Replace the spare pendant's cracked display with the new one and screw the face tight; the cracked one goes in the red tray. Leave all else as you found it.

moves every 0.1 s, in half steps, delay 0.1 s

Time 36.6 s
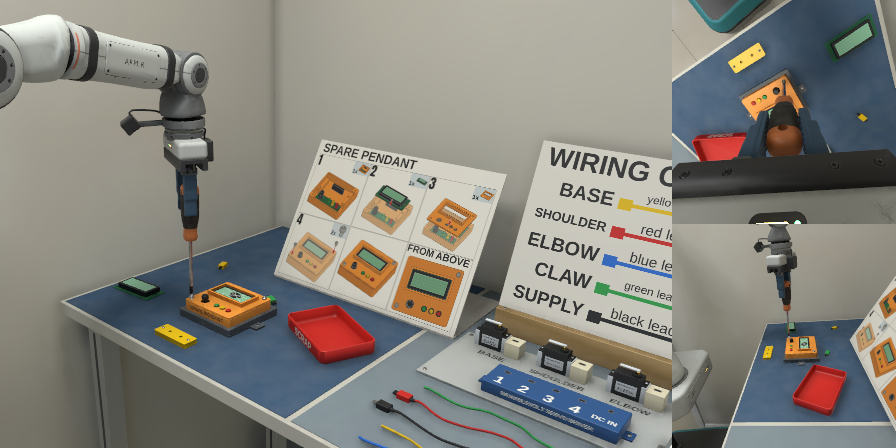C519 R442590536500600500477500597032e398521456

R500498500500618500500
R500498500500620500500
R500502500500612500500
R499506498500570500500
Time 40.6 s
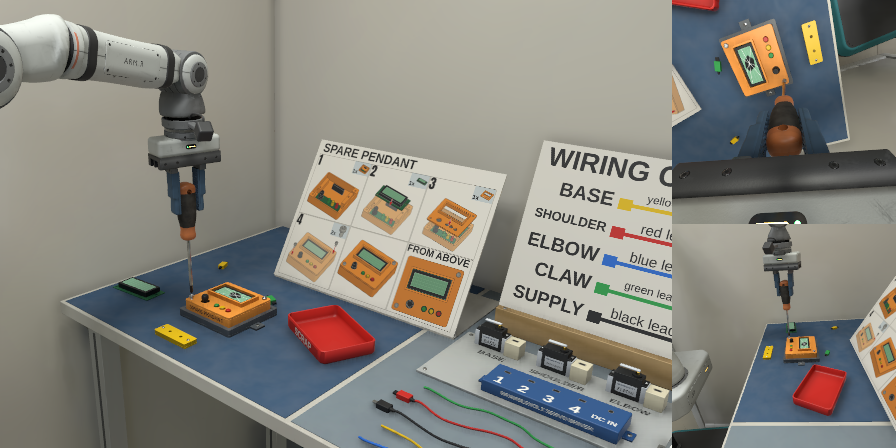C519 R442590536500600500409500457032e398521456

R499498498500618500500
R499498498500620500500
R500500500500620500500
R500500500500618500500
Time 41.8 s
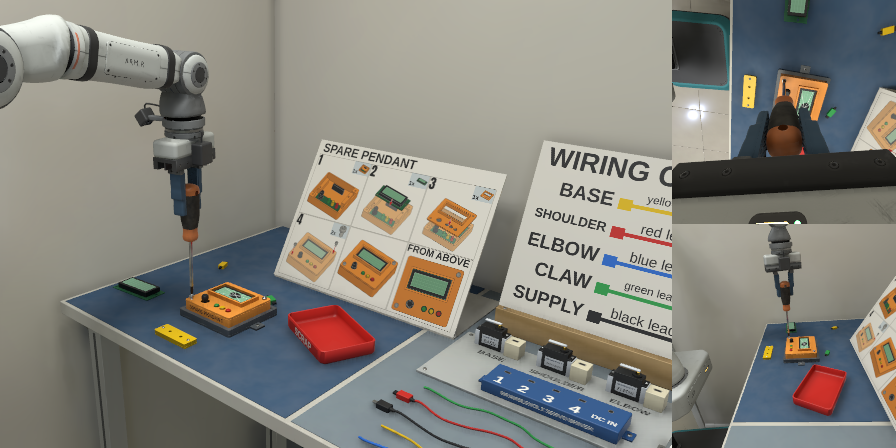C519 R442590536500600500560500580032e398521456

R500510500
R500508500500504500500
R499504498
hold
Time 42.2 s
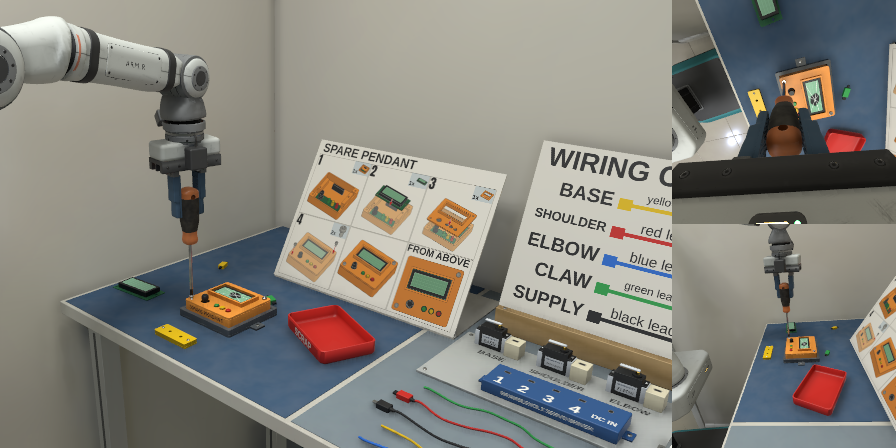C519 R442592536500600500576500565032e398521456

hold
R500502500500450500500
R500502500500400500500
R500502500500382500500
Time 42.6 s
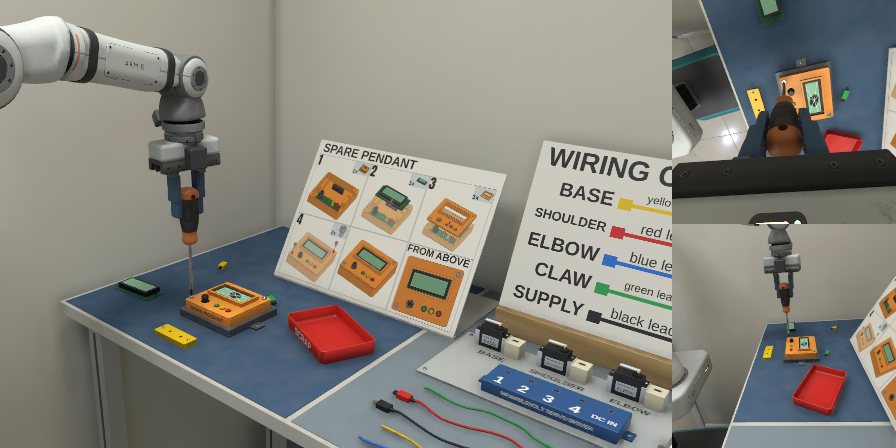C519 R442592536500600500558500582032e397521455

R500502500500380500500
R500502500500380500500
R500502500500380500500
R500502500500378500500
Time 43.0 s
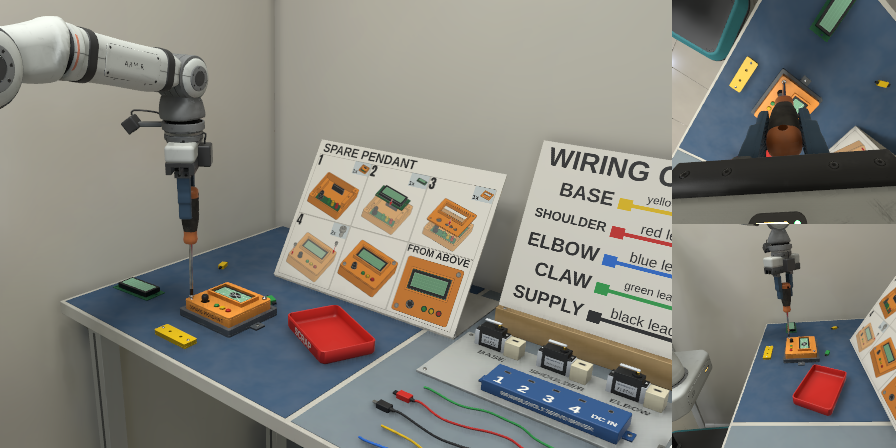C519 R442592536500600500474500597032e397521455

R500502500500378500500
R500502500500380500500
R500502500500380500500
R500502500500378500500
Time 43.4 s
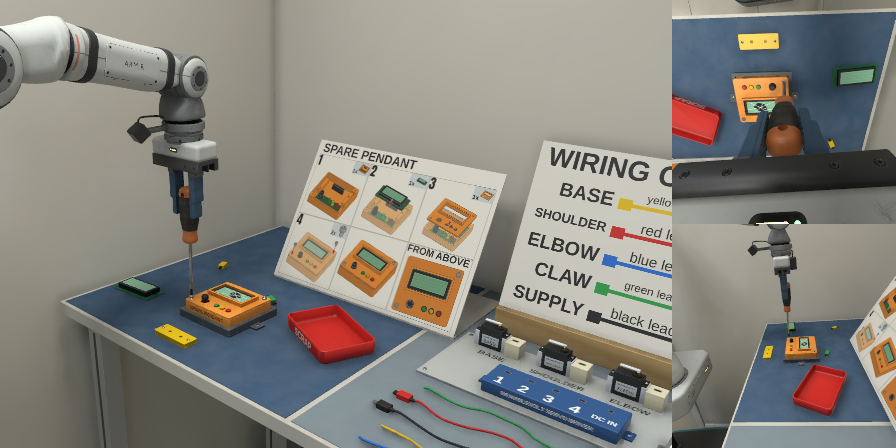C519 R442592536500600500409500541032e397521455

R500502500500378500500
R500502500500380500500
R501502502500380500500
R501502502500380500500
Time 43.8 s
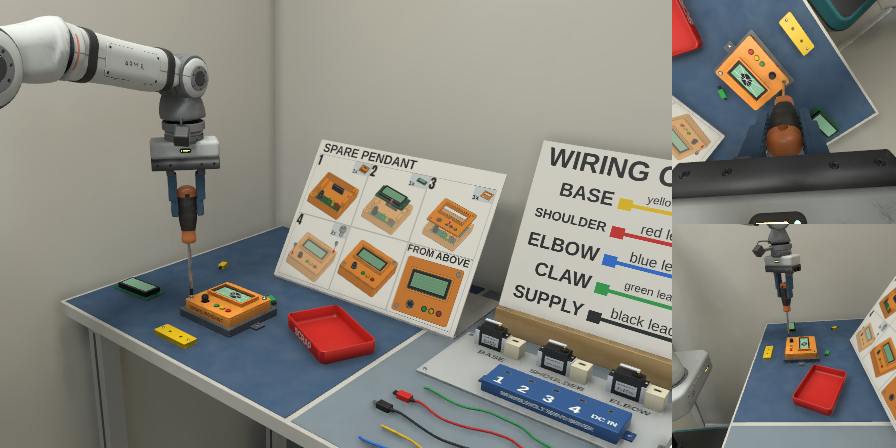C519 R442591536500600500411500455032e398521455

R498502501500378500500
R498502501502378499500
R500502500500380500500
R500502500500380500500
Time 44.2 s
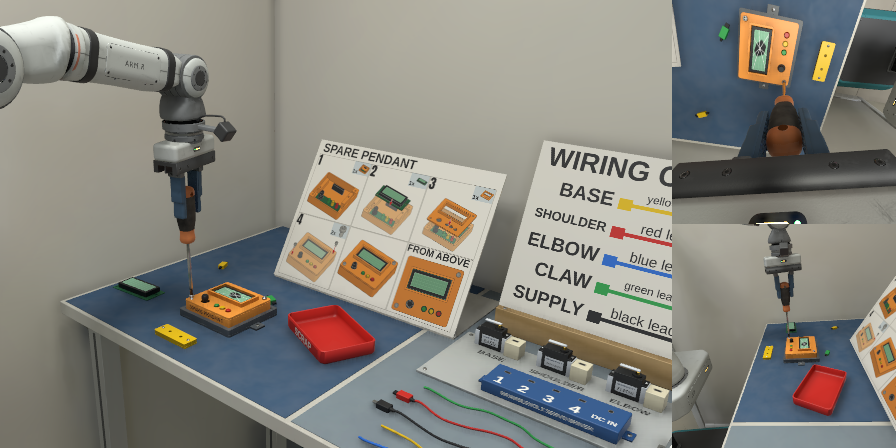C519 R442591536500600500480500402032e398521456

R500502500500380500500
R499502498500380500500
R500502500500388500500
R500502500500430500500
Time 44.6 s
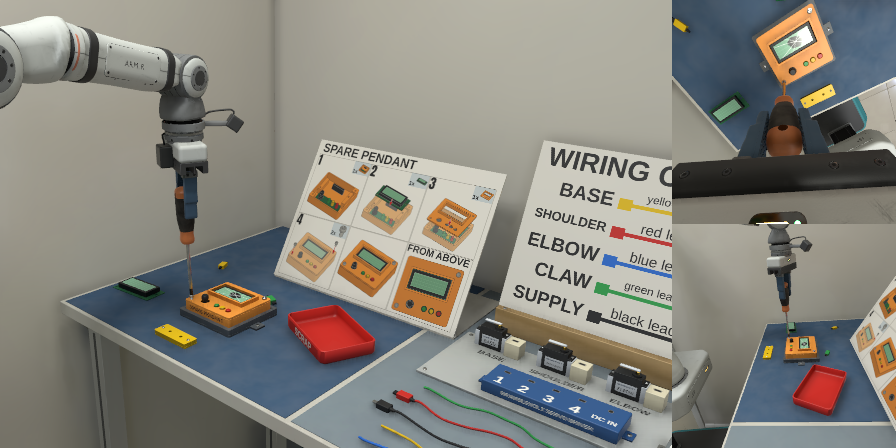C519 R442591536500600500563500422032e397521456

R500502500500474500500
hold
hold
R500480500500506500500
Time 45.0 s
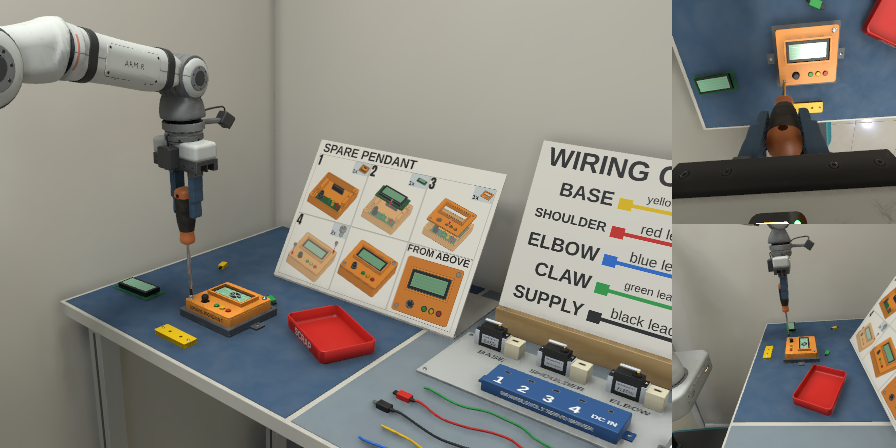C519 R442591536500600500578500437032e397521456

R503462500500516500500
R506468500500540500500
R511488501500568500500
R517500504500590500500
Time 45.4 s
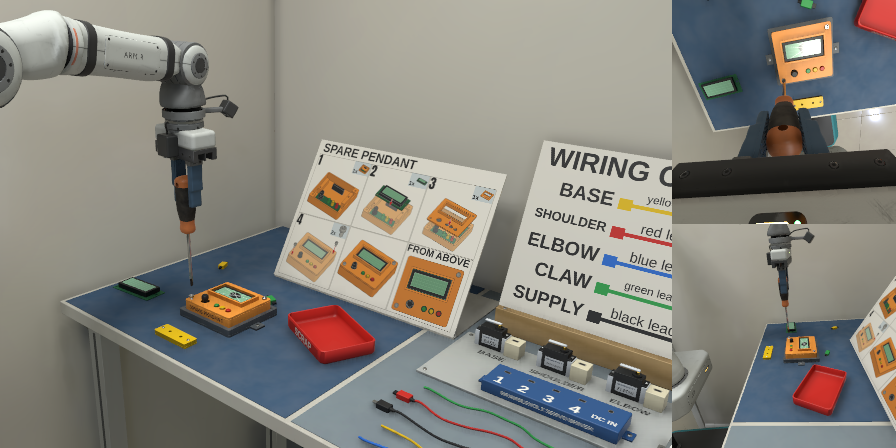C519 R443586536500600500562500422032e398521456

R518498503500602500500
R518498503500608500500
R518500503500610500500
R518500503500610500500
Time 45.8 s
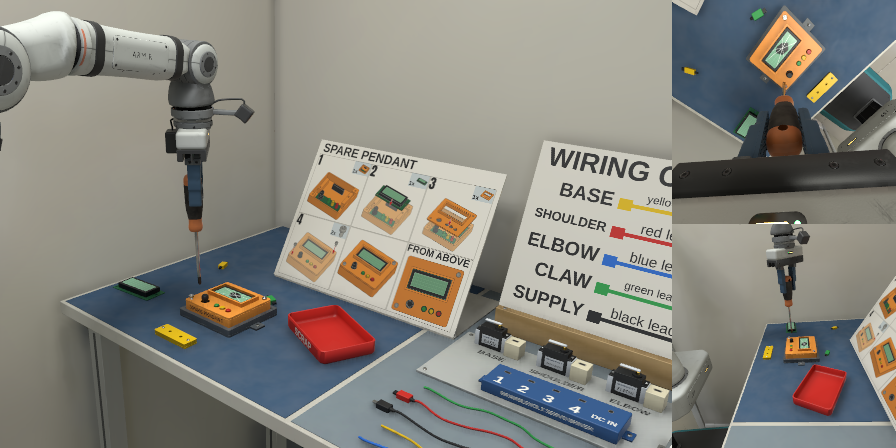C519 R447586537500600500490500400032e400522457

R518498503500608500500
R518498503500608500500
R518500503498610501500
R518500503498610501500
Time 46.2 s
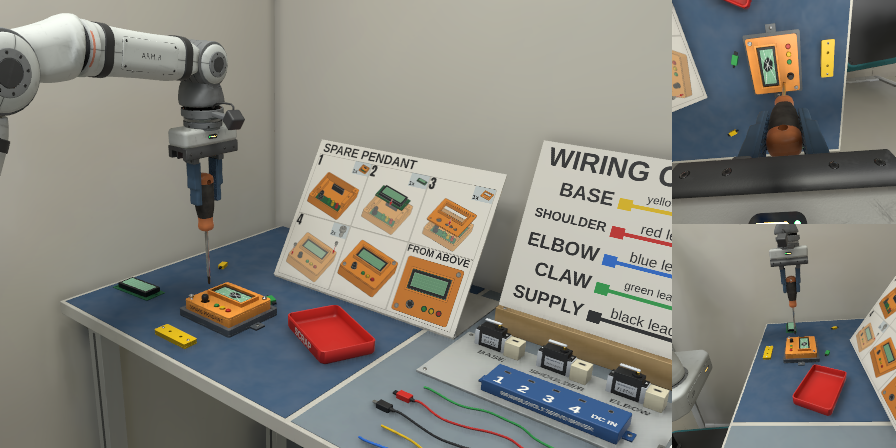C519 R451586538500600500421500439032e402523459

R518500503500608500500
R518498503500608500500
R518498503500608500500
R519500505500610500500
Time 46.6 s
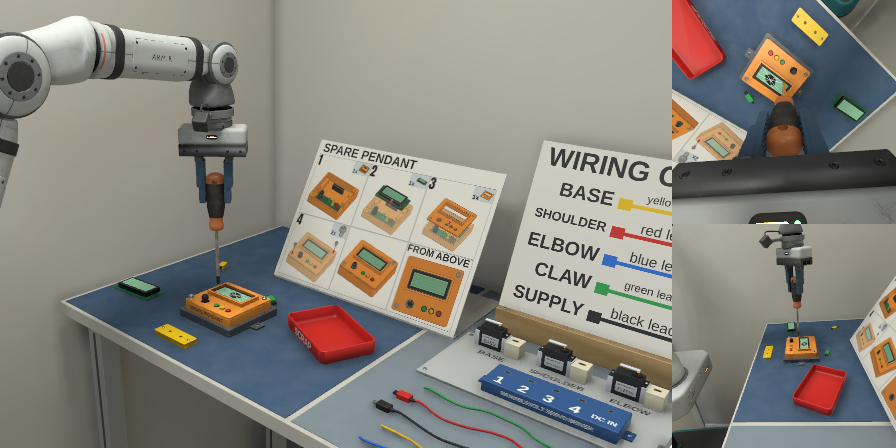C519 R455586539500600500401500516032e404524461

R518500503500610500500
R518498503500608500500
R518498503500608500500
R518500503500610500500
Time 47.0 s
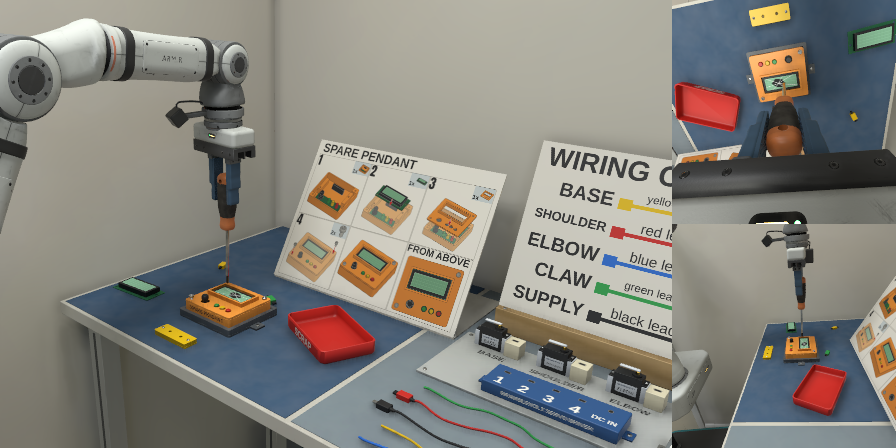C519 R459586539500600500444500583032e406525463

R518500503500610500500
R518498503500608500500
R518498503500608500500
R518500503500610500500
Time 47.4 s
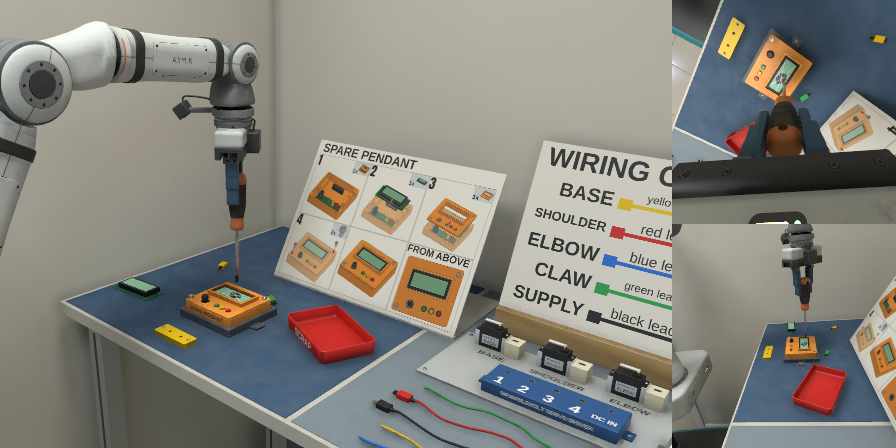C519 R463586540500600500522500598032e409527465

R518500503500610500500
R518498503500608500500
R518498503500608500500
R518500503499610498500
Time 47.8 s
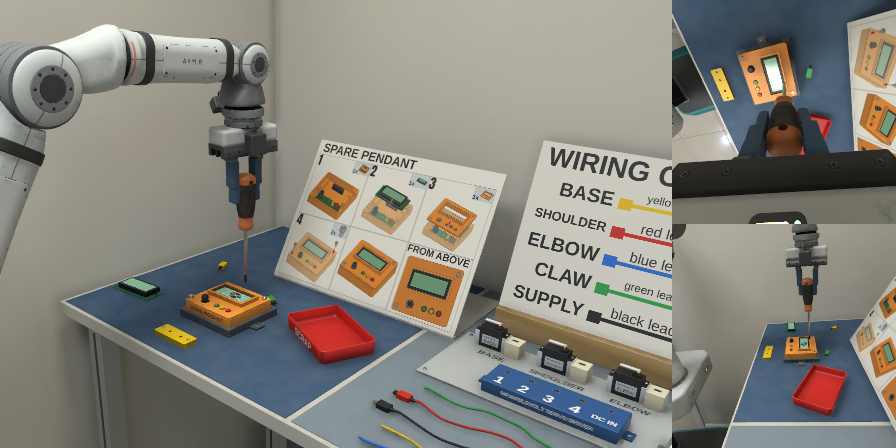C519 R467586541499600500586500551032e411528467

R518500503499608498500
R517498504502602499500
R515498503502590499500
R511506501500566500500
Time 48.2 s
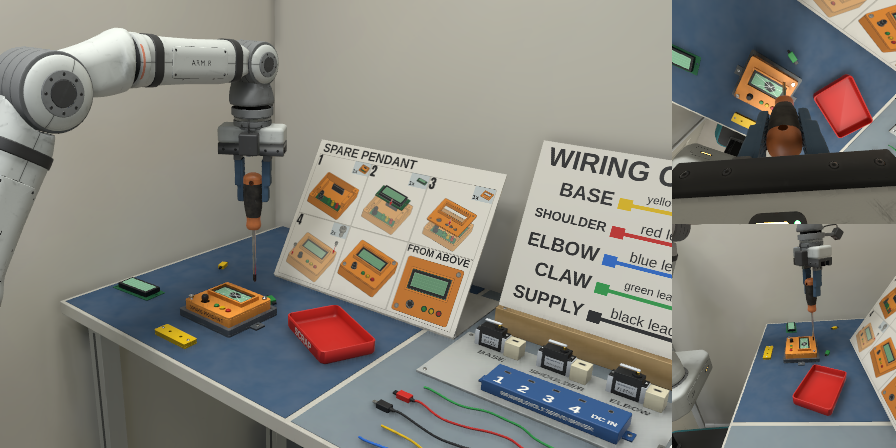C519 R471586542500600500597500475032e414529468

R507510502500540500500
R503506500500520500500
hold
hold
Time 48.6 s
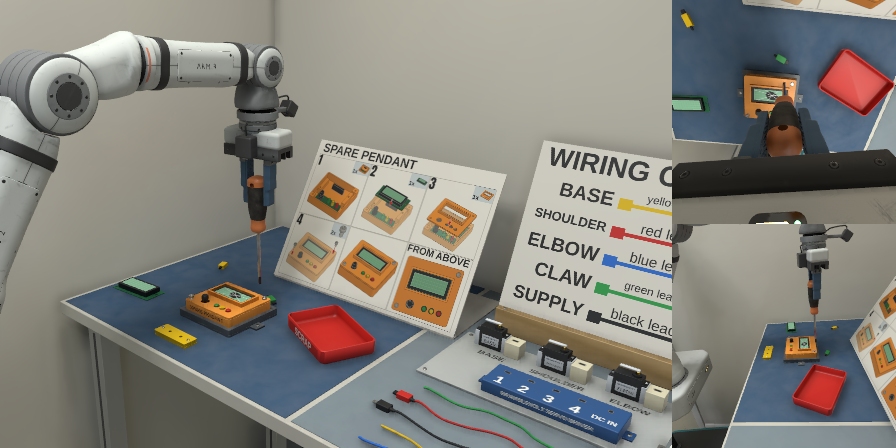C519 R472587542500600500587500450032e414530469

hold
R507508486
R514516476
R514518476
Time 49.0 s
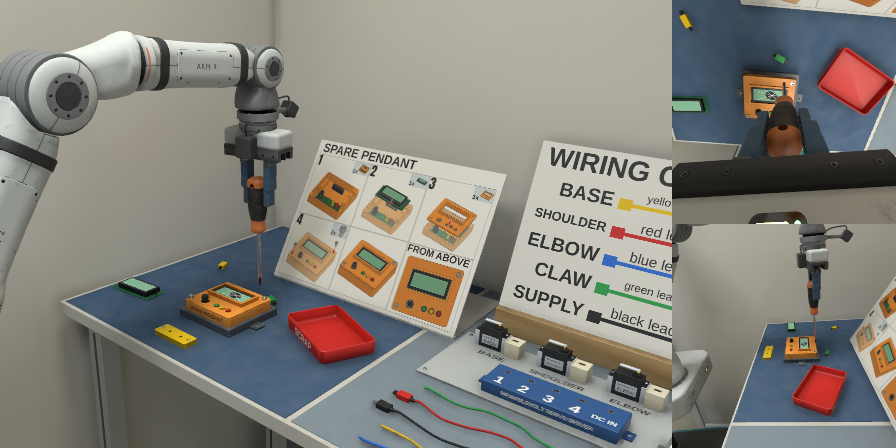C519 R473589540500600500587500451032e414529467

R508516485
R503514495
R500512497
hold
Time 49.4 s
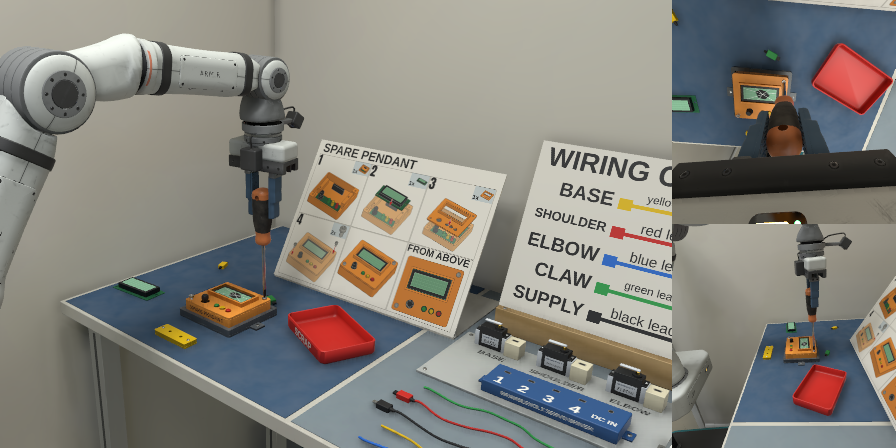C519 R475592537500600500587500451032e414529466

R500504500
hold
hold
R500504500500454500500
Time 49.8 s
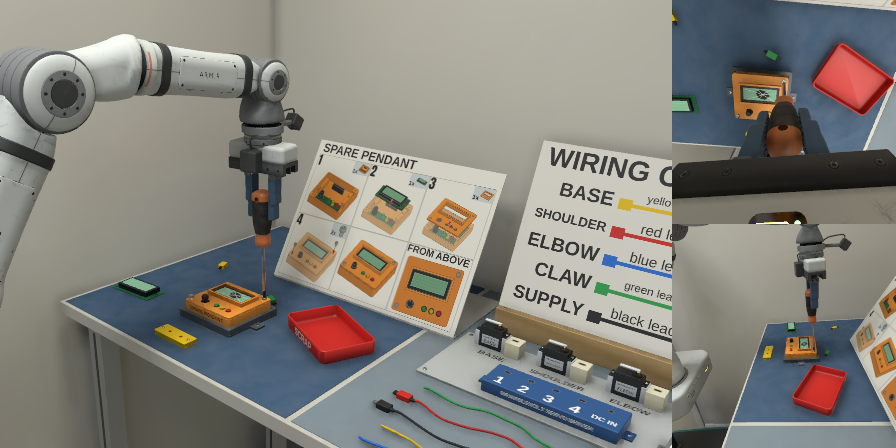C519 R475592537500600500587500450032e414529466

R500504500500406500500
R500504500500388500500
R500504500499386498500
R500504500499386498500
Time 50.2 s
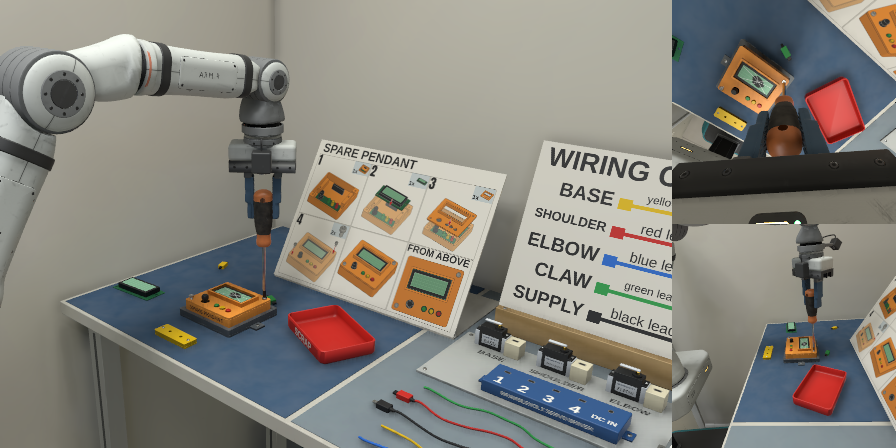C519 R475592537500600501597500523032e414529466

R502504499500386500500
R503504500498384501500
R501504502499384498500
R500504500499386498500
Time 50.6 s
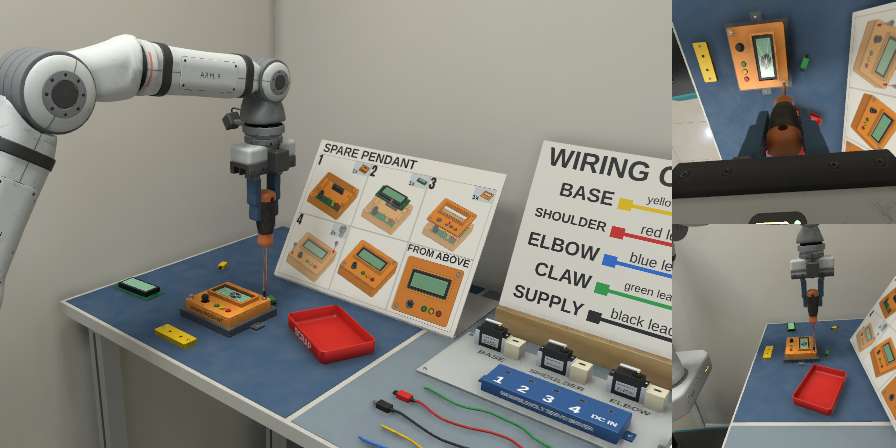C519 R475592537500600500546500589032e415529466

R500504500500386500500
R503504500500386500500
R501504502499386498500
R500504500499386498500
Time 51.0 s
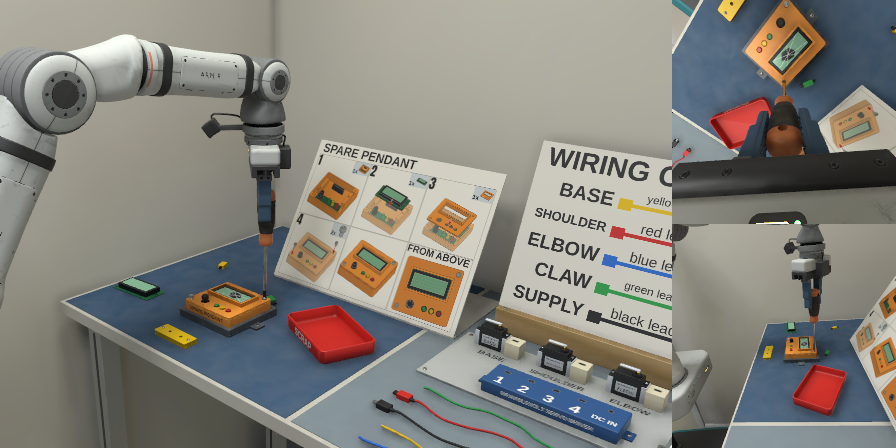C519 R475592537500600500465500594032e415529467

R500504500499386498500
R500504500500386500500
R501504502500386500500
R501504502500386500500
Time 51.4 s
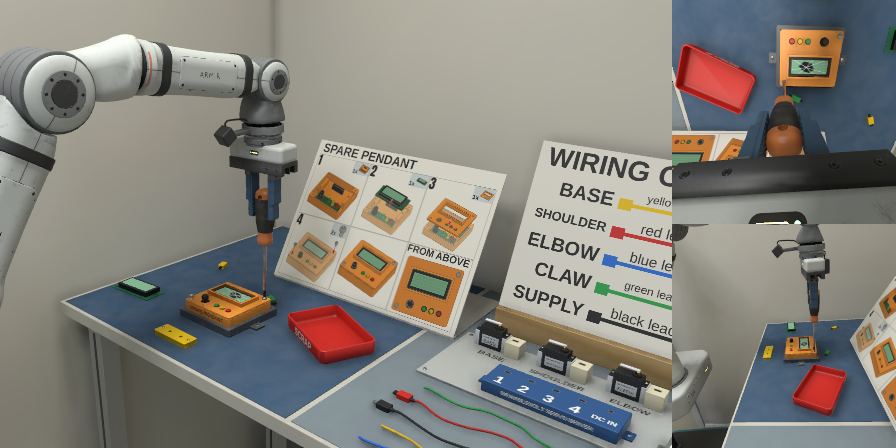C519 R475592537500600500407500536032e415529467

R501504502500386500500
R500504500500386500500
R500504500500386500500
R500504500502386499500
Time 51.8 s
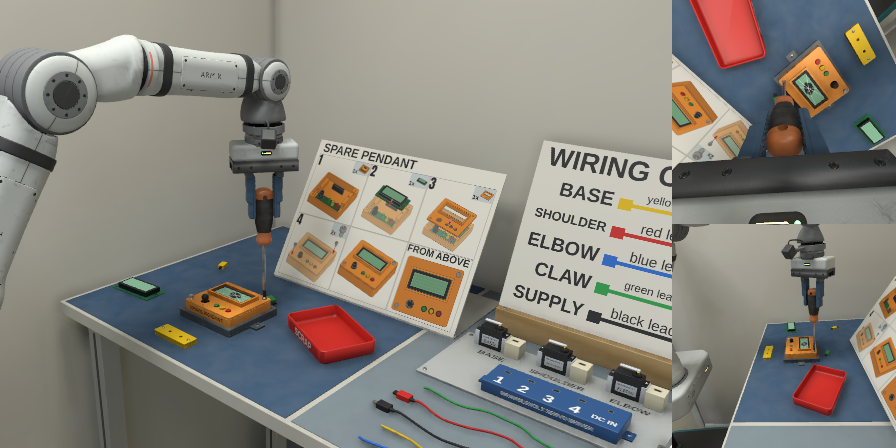C519 R475592537500600500411500454032e415529467

R500504500500386500500
R500504500500386500500
R498504501500386500500
R498504501500386500500
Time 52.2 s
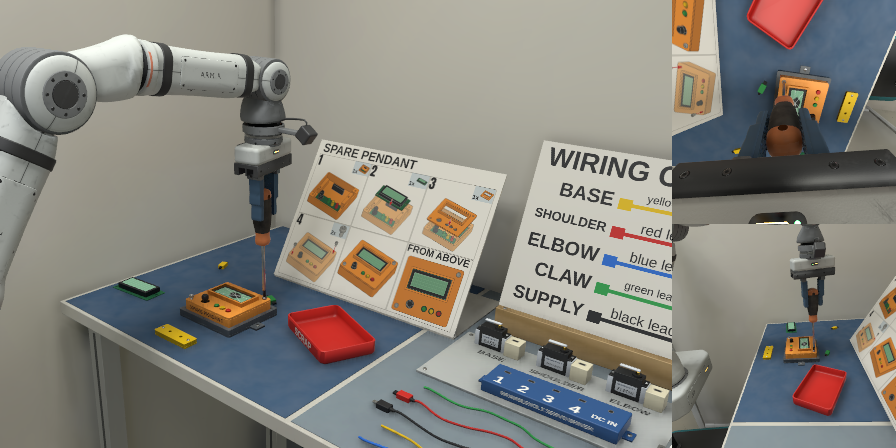C519 R475592537500600500475500403032e415529467

R500504500500384500500
R500504500500384500500
R500502500500394500500
R500496500500434500500
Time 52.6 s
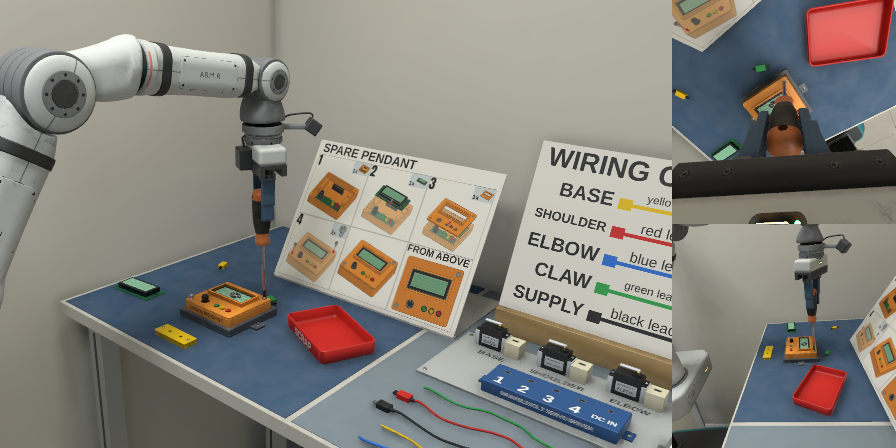C519 R475592537500600500554500416032e415529466

R500492500500482500500
R500490500500544500500
R500494500500594500500
R500500500500614500500
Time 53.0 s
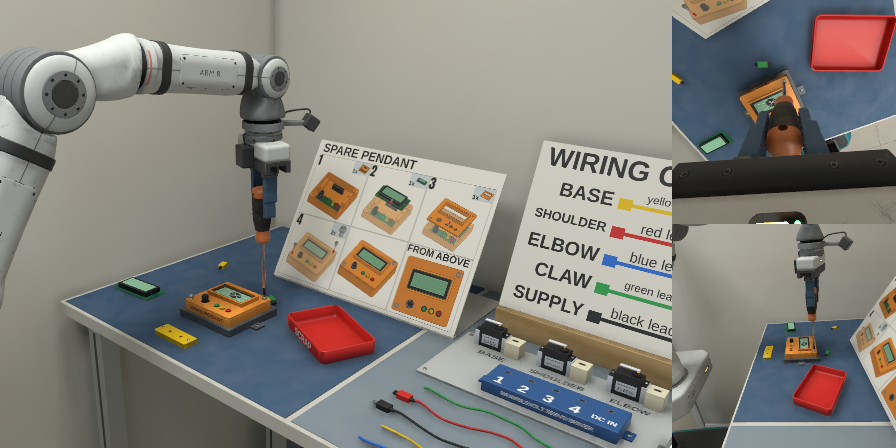C519 R475591537500600500532500405032e415529466

R499500498500618500500
R499498498500618500500
R500498500500618500500
R500500500498618501500
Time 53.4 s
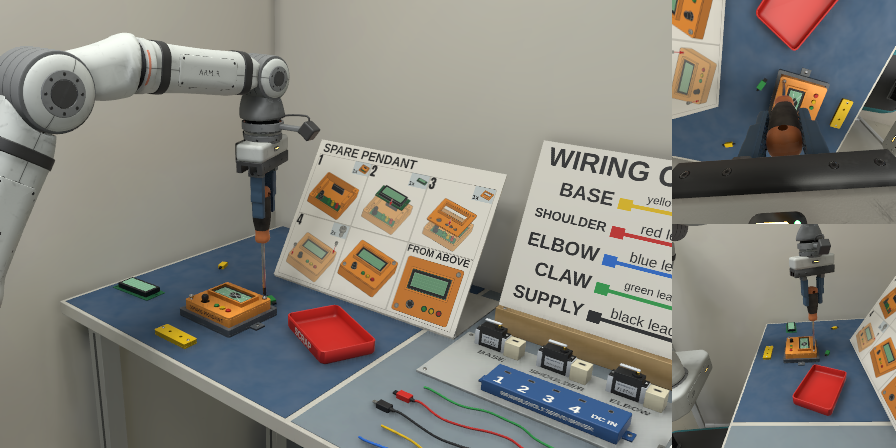C519 R475591537500600500447501415032e414529466

R500500500498618501500
R500500500500620500500
R500498500500620500500
R500498500500618500500
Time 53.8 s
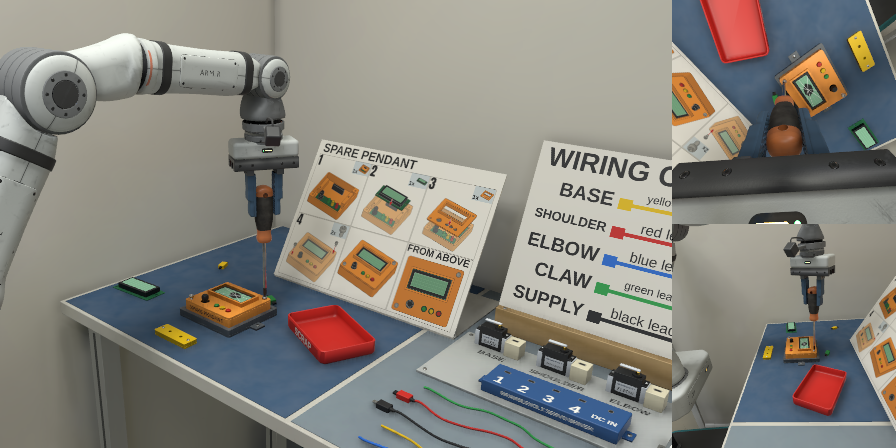C519 R475591537500600500401500488032e415529467

R500500500500618500500
R499500498500618500500
R499498498500618500500
R500498500500618500500
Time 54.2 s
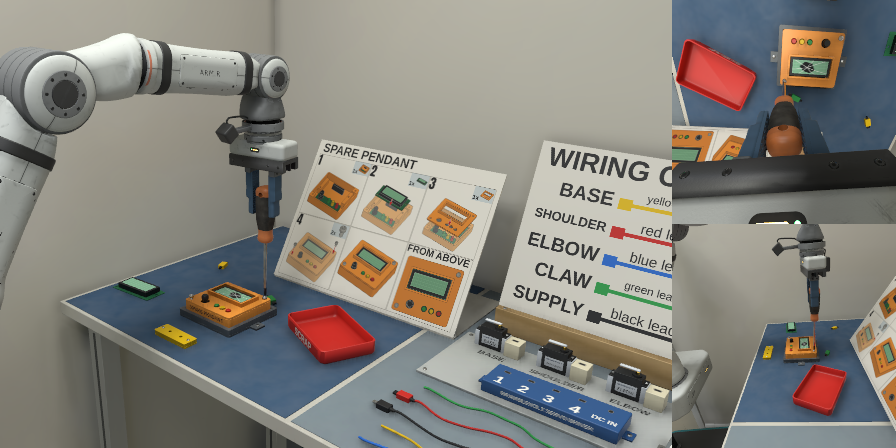C519 R475591537500600500427500569032e414529467

R500500500500620500500
R500500500500620500500
R499498498501618502500
R499498498501618502500
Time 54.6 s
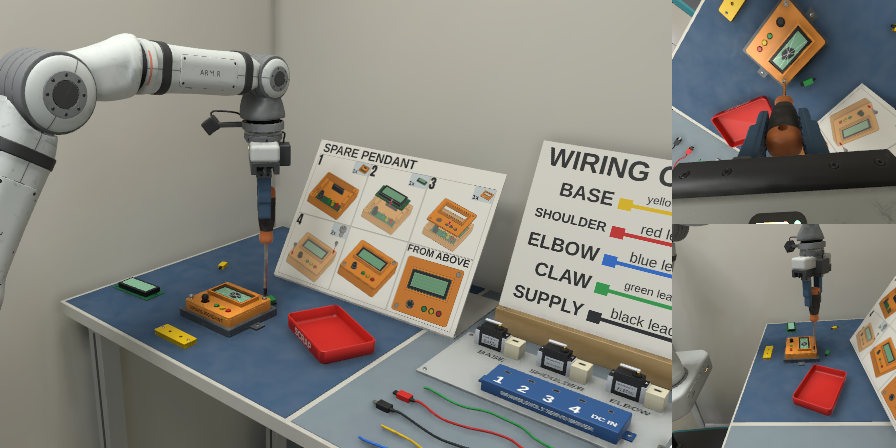C519 R475591537500600500508500600032e415529467

R500498500500618500500
R500500500499618498500
R500502500500612500500
R499506498500570500500
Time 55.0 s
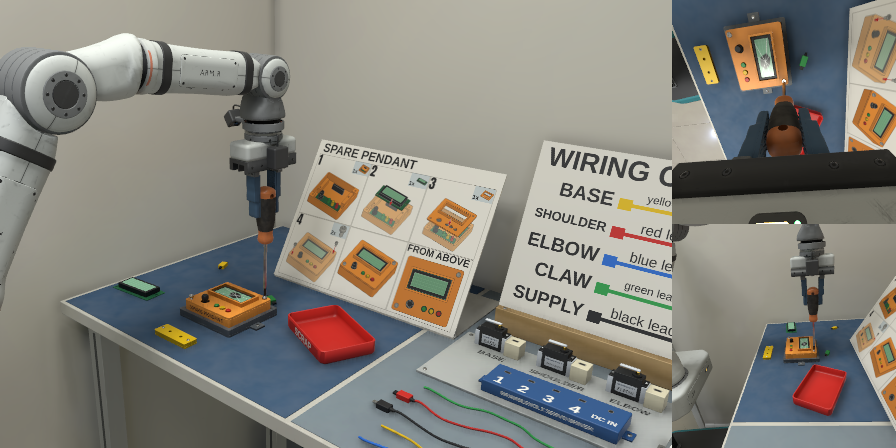C519 R475591537500600500581500559032e415529467

R500510500500518500500
R500508500500454500500
R500504500500406500500
R502502499500386500500
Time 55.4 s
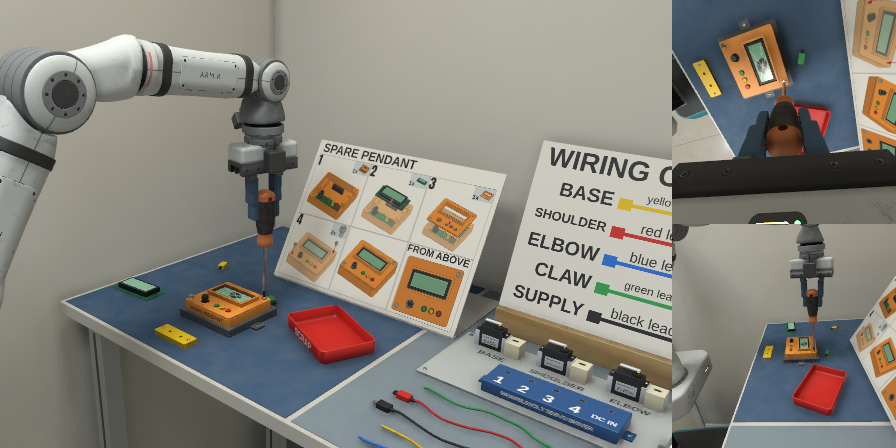C519 R475592537500600500565500576032e415529466

R500502500500380500500
R500502500500380500500
R500502500499380498500
R501502502499380498500
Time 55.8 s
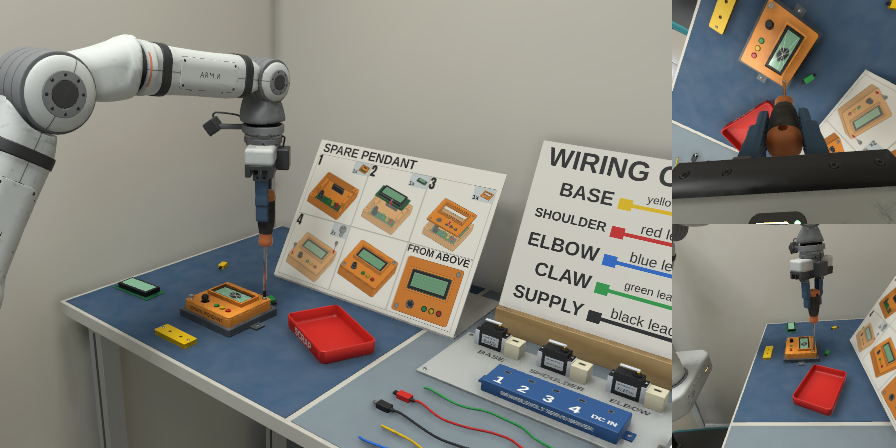C519 R475592537500600500482500598032e414529466

R503502500500380500500
R503502500500380500500
R500502500502380499500
R500502500500380497500
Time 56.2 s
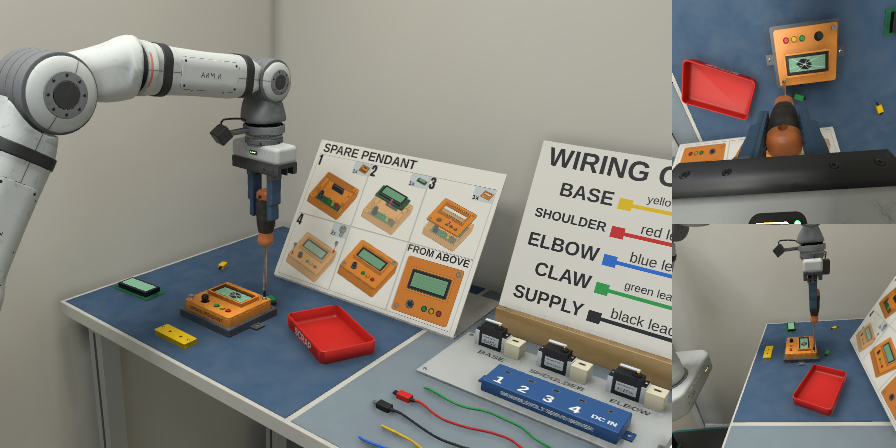C519 R475592537500600500412500548032e415529467

R501502502500380500500
R501502502500380500500
R500502500500380500500
R500502500502380499500
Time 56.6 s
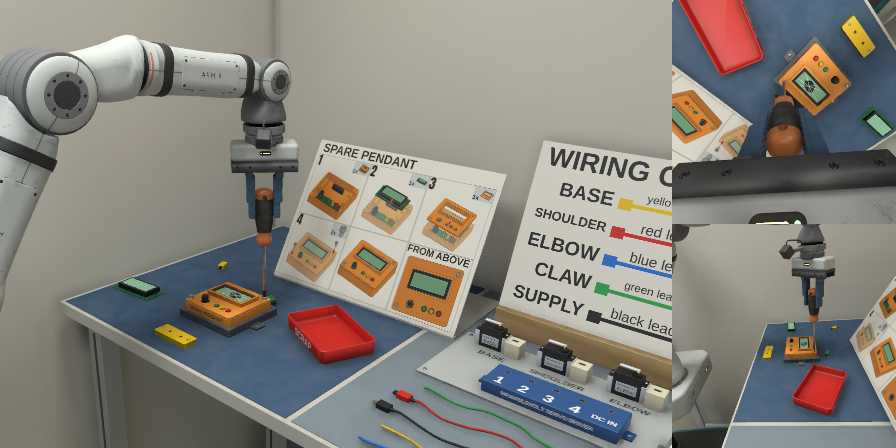C519 R475592537500600500408500462032e415529467

R500502500500382500500
R500502500500382500500
R500502500500382500500
R500502500500380500500
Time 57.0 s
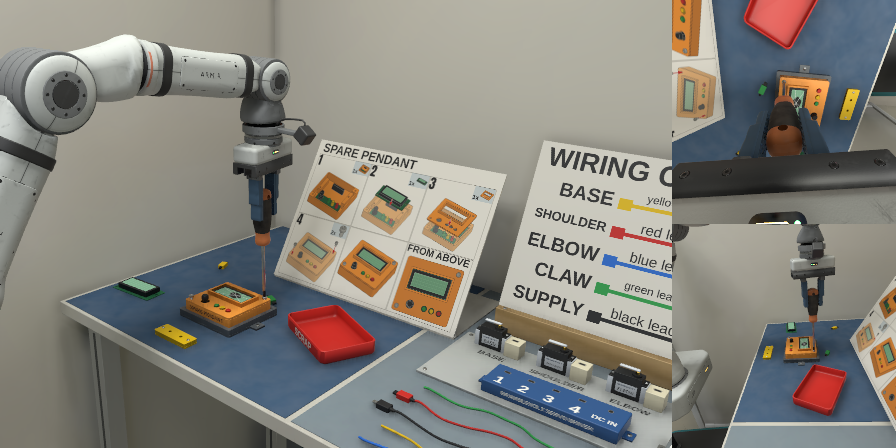C519 R475592537500600500471500404032e415529467

R500502500500380500500
R500502500500382500500
R500502500500390500500
R500502500500430500500
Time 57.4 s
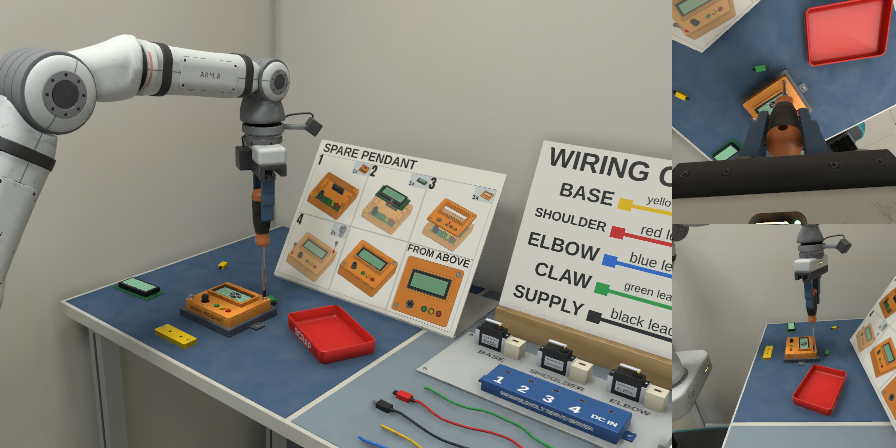C519 R475592537500600500554500416032e415529467

hold
R500502500500496500500
hold
hold
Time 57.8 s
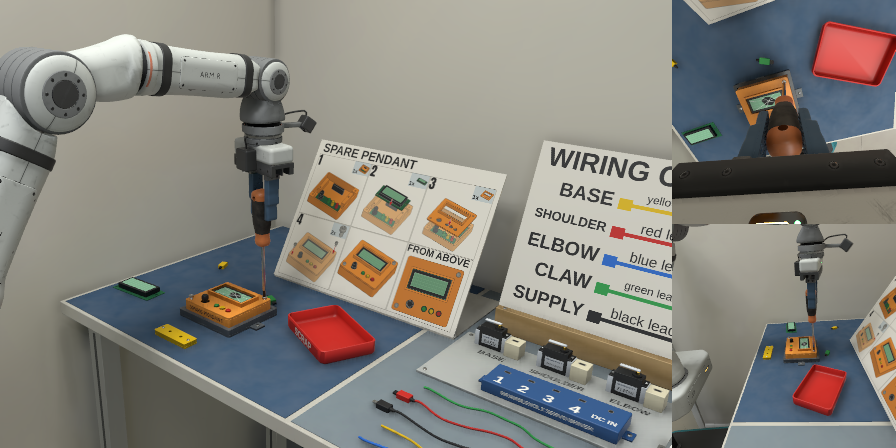C519 R475592537500600500564500423032e415529467

R500496500
R500490500500510500500
R500488500500550500500
R499494498500594500500
R500498500500616500500
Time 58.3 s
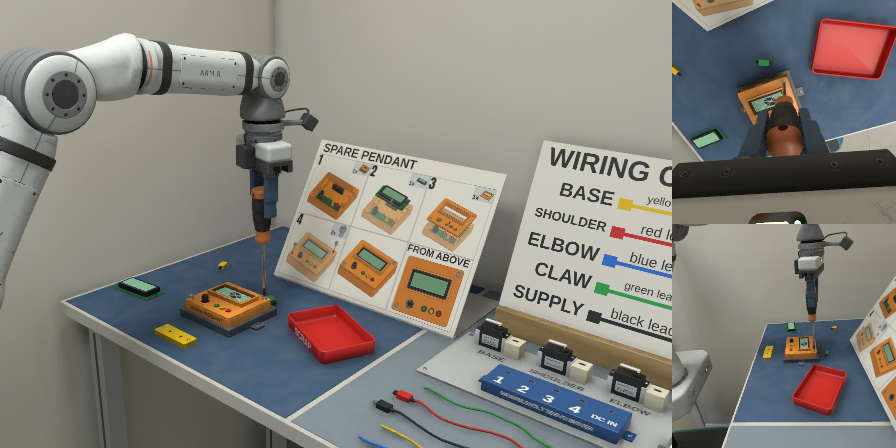C519 R475591537500600500543500410032e415529467

R500500500500618500500
R500500500500618500500
R500498500500618500500
R500498500500618500500
